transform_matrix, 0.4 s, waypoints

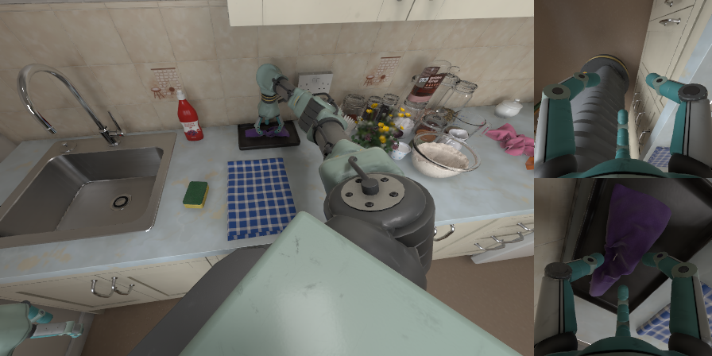R 543 -628 962, 10 -10 -99, -72 68 -14, 62, tips 0 -39 147, 34 20 147, -34 19 147. L 403 209 1000, 0 0 -100, 99 -10 0, 73, tips 0 45 146, 39 -22 146, -39 -22 147. Base. Head -50 50. Camera 76 -61 1496, 41 -49 -77, -77 -64 0
right matrix: -0.683 -0.724 0.099 0.543 -0.731 0.675 -0.098 -0.628 0.004 -0.139 -0.990 0.962; gripper: 0.062; thumb: 0.000 -0.039 0.147; index: 0.034 0.020 0.147; middle: -0.034 0.019 0.147
left matrix: 0.102 0.995 0.000 0.403 0.995 -0.102 -0.002 0.209 -0.002 0.000 -1.000 1.000; gripper: 0.073; thumb: 0.000 0.045 0.146; index: 0.039 -0.022 0.146; middle: -0.039 -0.022 0.147
base: 0.000 0.000 0.000
head: -0.873 0.874

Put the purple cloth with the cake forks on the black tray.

right matrix: -0.684 -0.716 0.144 0.542 -0.730 0.669 -0.142 -0.628 0.005 -0.202 -0.979 0.985; middle: -0.034 0.020 0.147
left matrix: 0.102 0.995 0.000 0.403 0.995 -0.102 -0.004 0.210 -0.004 0.001 -1.000 1.000; gripper: 0.074
head: -0.871 0.874
